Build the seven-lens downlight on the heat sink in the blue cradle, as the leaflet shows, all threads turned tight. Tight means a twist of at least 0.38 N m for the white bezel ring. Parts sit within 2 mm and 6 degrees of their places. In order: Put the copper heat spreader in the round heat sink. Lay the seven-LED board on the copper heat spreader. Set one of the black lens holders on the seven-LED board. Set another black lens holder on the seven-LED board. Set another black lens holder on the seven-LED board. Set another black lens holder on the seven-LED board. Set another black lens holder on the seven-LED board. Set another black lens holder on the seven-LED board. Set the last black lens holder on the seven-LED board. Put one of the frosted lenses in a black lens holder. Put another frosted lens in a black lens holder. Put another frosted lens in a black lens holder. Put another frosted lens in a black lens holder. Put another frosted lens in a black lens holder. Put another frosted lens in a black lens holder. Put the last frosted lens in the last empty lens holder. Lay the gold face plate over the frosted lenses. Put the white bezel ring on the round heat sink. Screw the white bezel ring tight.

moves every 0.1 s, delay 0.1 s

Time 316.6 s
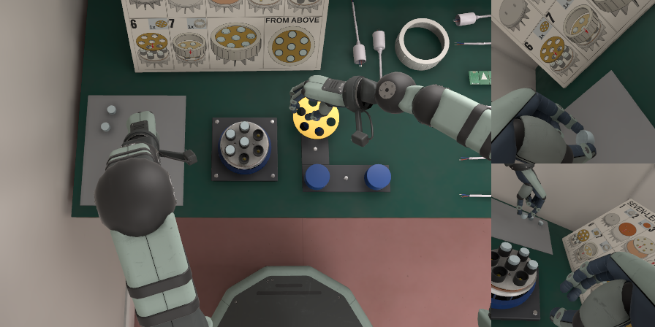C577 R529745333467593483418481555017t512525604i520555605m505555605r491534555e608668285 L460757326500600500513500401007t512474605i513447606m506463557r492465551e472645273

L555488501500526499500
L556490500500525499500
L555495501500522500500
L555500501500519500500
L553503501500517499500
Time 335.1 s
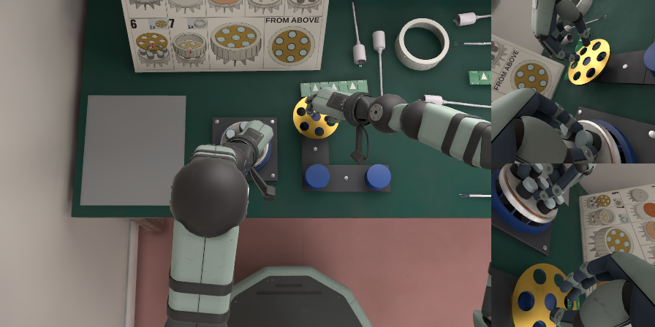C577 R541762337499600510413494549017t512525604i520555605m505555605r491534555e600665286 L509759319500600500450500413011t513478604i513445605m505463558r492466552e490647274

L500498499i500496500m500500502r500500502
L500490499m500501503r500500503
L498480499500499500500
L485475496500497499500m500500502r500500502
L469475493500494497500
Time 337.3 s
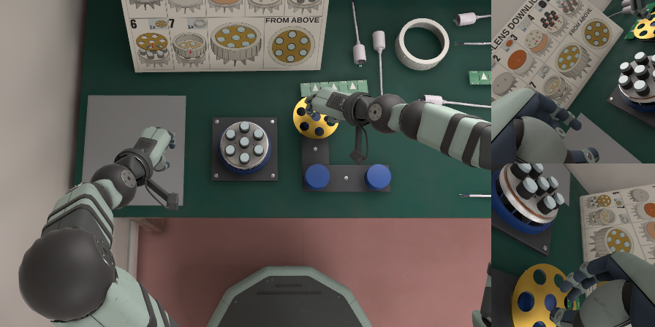C577 R541762337499600510413494549017t512525604i520555605m505555605r491534555e600665286 L466739311513599502476505403015t513480604i513441605m505463562r492466555e457634252

hold
Rt500498500i500503500
Rt500486502i501517501m500509501r500500505
Rt498465498i500534497m500526500r499507525
Rt500455490i499545488m499545491r498540541
Rt499461485i497537485m498541488r497564530
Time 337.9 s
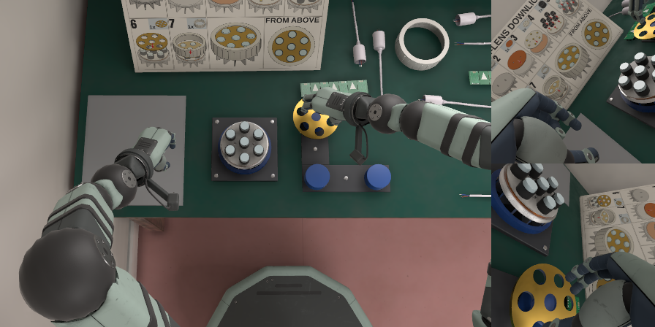C577 R541762337499600510413494549078t512493604i520588603m505581605r490542583e600665286 L466739311513599502476505403015t513480604i513441605m505463562r492466555e457634252

Rt501476485i498522487m498530486r498563508
Rt501489491r501537493
Rr501515493
Rr501509495
R501504499t500503503i500497503m500496503r500501501
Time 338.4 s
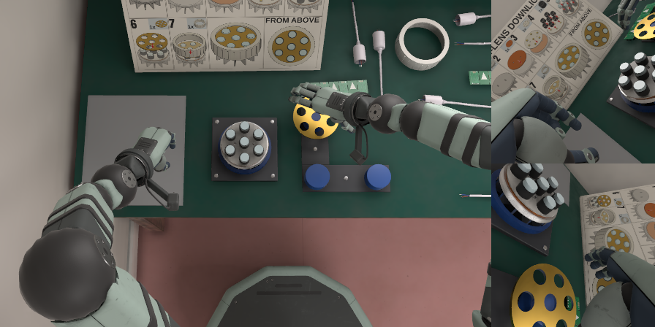C577 R541762337499600510413494549080t513469589i518610590m503611591r489607590e600665286 L466739311513599502476505403015t513480604i513441605m505463562r492466555e457634252

R500512499499500501500t500502502i500499501m500499501
R500519499498500501500t500504503i500498502m500499501
R501521499498500501500t500501501i500498502m500498502
R501519499t500500499i500499501m500499501
R501517498t500503502i500497502m500498501
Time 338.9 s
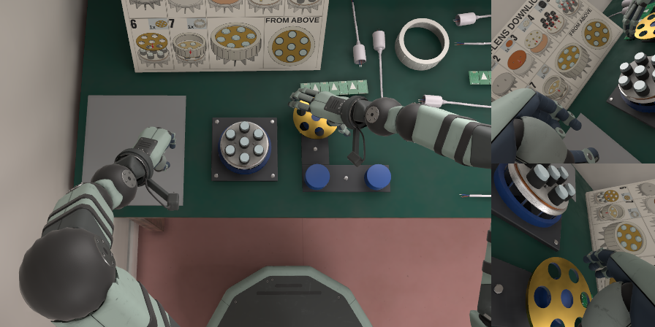C577 R541771337498600507413495549080t513472592i518607593m504607594r489606592e599672288 L466739311513599502476505403015t513480604i513441605m505463562r492466555e457634252

R500512499500500500500t500501501i500496503m500497502r500497502
Rt500504504i500493505m500494505r500493505
R500500499t500507505i500491506m500491506r500490507
Rt500510506i499500500m500490507r500489507
Rt500505504i500502498m500489506r500489505
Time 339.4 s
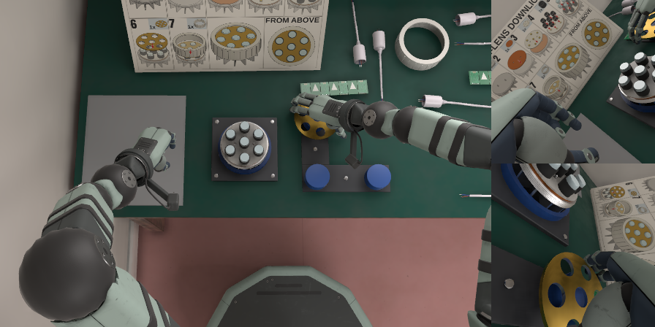C577 R540774337498600507413495549080t513479597i518601597m504598600r489597599e599675289 L465739311513599502476505403015t513480604i513441605m505463562r492466555e457634252

Rt500495496m500489505r500499500
Rt500497498i500497502m500501499r501499500
Rt499504501i500494504m500503498
Rt499511505i500493504
Rt500506503m500498500
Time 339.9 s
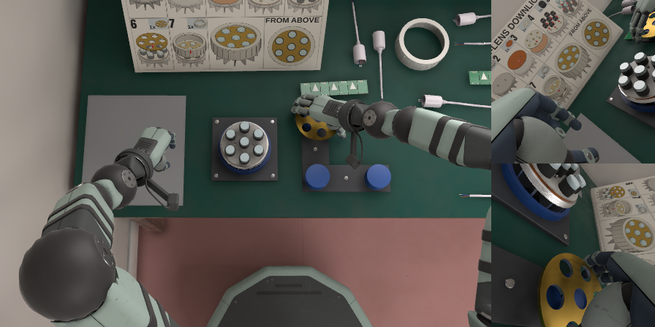C577 R541774337498600507413495549080t512481598i518598599m503596602r490594600e599675289 L466739311513599502476505403015t513480604i513441605m505463562r492466555e457634252

Rt501505502i500494503m500495502
Ri500494503
Rt501504502i500494503m500496502
Rt500504501i499493503m500497501
R501499499t500504501i499492503m500497501
Rm500497501
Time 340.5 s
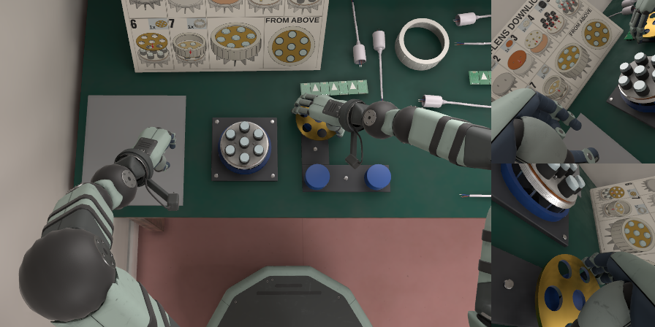C577 R540773337498600507413495549080t513486600i518595600m503591604r490594600e599674289 L466739311513599502476505403015t513480604i513441605m505463562r492466555e457634252

R501498499t499503501
R501497499i500494503
R501495499
R501492499
R500492499
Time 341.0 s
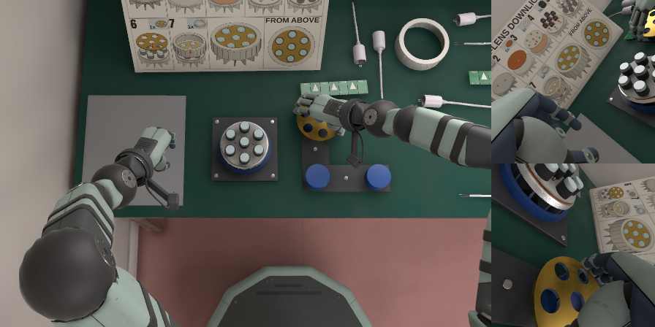C577 R541772337498600507413495549080t513486600i518594601m503590604r490594600e599673288 L466739311513599502476505403015t513480604i513441605m505463562r492466555e457634252

R500495499
hold
hold
R500490499
R498480498
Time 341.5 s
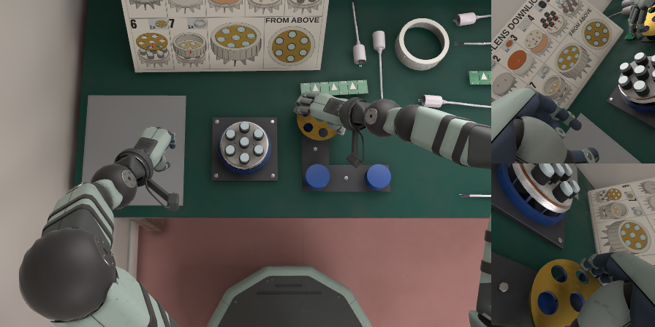C577 R541770337498600507413495549080t513486600i518594602m503590604r490594600e599671288 L466739311513599502476505403015t513480604i513441605m505463562r492466555e457634252

R492472496
R486471493499501500500t500502501i499496501m501497501
R476475489498502502500
R467483486497504503500e487494499
R461492484495506504500
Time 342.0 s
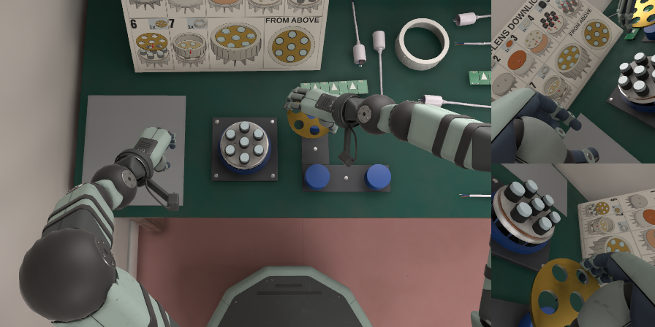C577 R531757333496600505415494552080t513486601i518593601m504590605r490594600e595663285 L466739311513599502476505403015t513480604i513441605m505463562r492466555e457634252

R459497484494506505500
R458499483494507505500
R459499483495507505500
R461500483495506504500
R465501486496505504500
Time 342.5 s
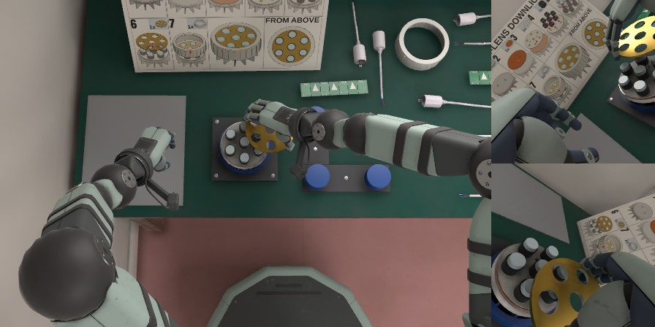C577 R509757324488599495422494563080t513486601i518593601m504590605r490594600e583665286 L465739311513599502476505403015t513480604i513441605m505463562r492466555e457634252

R473502489
R482503492499501501500
R491502495
hold
hold
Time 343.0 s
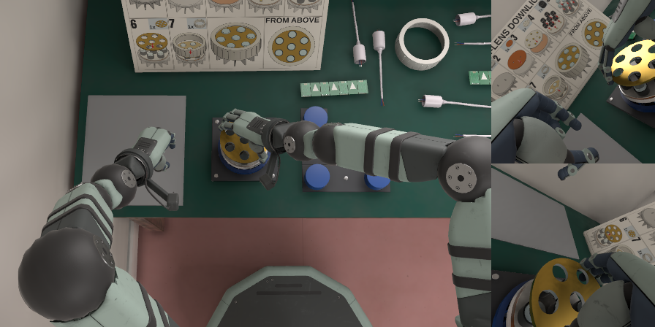C577 R500758320486599493424494565080t513486601i518593601m504590605r490594600e577667286 L465739311513599502476505403015t513480604i513441605m505463562r492466555e457634252

hold
R501502500501500499500
R501506501502499498500
R501507500502499497500
R501506500502499497500
R501504500
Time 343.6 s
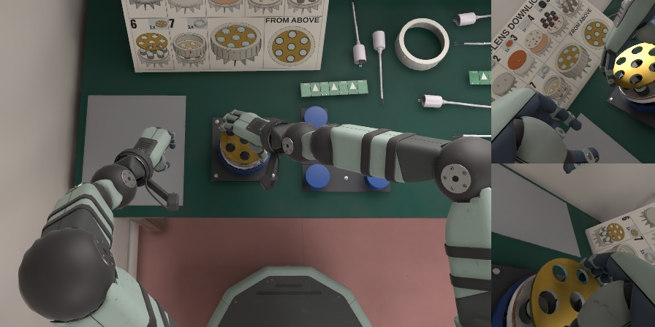C577 R500761321489599495423495564080t513486601i518593601m504590605r490594600e574668286 L465739311513599502476505403015t513480604i513441605m505463562r492466555e457634252

R501503499
R501502499
hold
hold
R501499499
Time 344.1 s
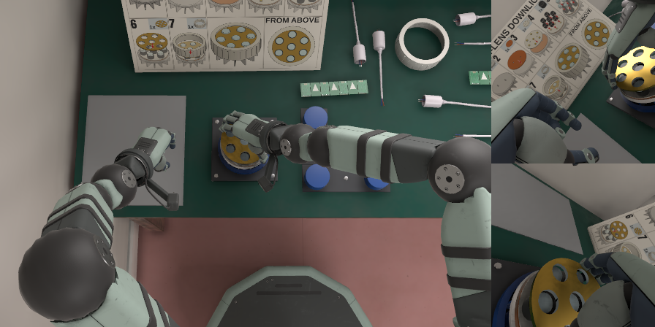C577 R500762321490599495423495564080t513486601i518593601m504590605r490594600e574669286 L465739311513599502476505403015t513480604i513441605m505463562r492466555e457634252

hold
hold
R501500499
Rt500501501i498497501
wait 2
R500498498
hold
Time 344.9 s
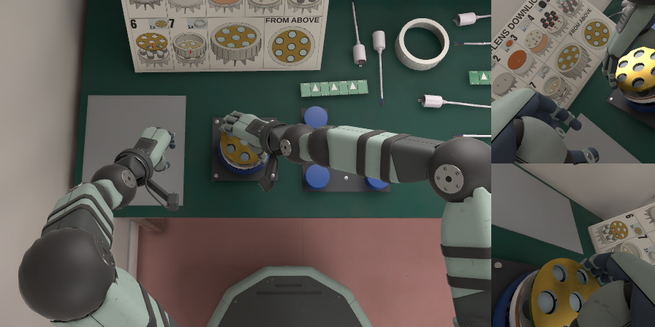C577 R500763321490599495423495564080t513485601i517594601m503590605r490594600e574669286 L465739311513599502476505403015t513480604i513441605m505463562r492466555e457634252

hold
R501500499
hold
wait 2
R501500499500499499500
R501502499500499498500
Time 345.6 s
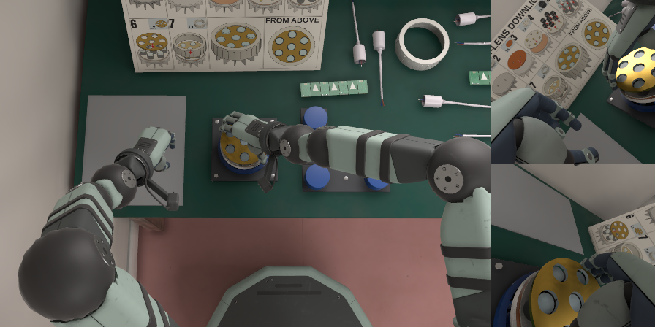C577 R500763321490599495423495564080t513485601i517594601m503590605r490594600e574669286 L465739311513599502476505403015t513480604i513441605m505463562r492466555e457634252

R501503500
R501502499500500499500
R501501499t498503500i500497501m500497501
R501501499
hold
